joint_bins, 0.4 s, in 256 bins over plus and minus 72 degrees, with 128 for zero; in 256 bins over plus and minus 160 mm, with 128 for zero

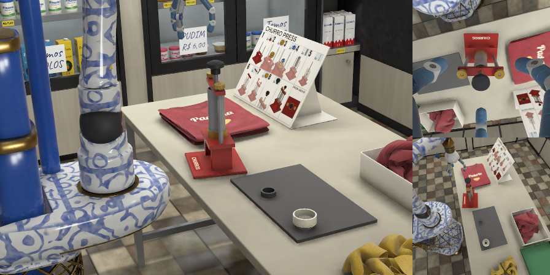R joints -69 0 -38 82 0 97 -17, 367 179 420, 1 0 -100, 67 74 0, 100, tips 0 -58 147, 50 29 147, -50 29 147. Torso joints 396. Camera -276 -1585 851, 33 87 -37, 93 -37 -4

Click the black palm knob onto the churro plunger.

done
